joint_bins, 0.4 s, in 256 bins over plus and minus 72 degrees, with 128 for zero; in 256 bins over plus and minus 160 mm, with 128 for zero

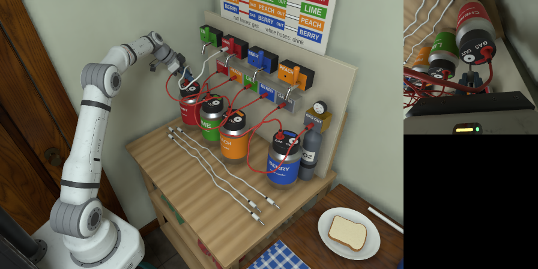R joints -19 44 60 -37 65 81, 783 116 286, 38 -45 -81, 76 65 0, 14. Torso joints 491. Base. Camera -83 -614 966, 57 47 -67, 56 -82 -9

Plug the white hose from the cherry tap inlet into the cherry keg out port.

128 128 127 129 129 127 1 128 128 128 128
